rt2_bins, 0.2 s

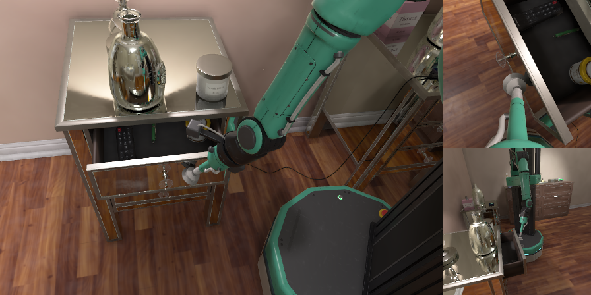R 519 182 65, 50 -7 -86, 22 -95 21, 40. Camera 339 587 696, 18 -63 -76, -92 -38 10

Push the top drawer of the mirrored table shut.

0 148 100 127 126 126 118 0
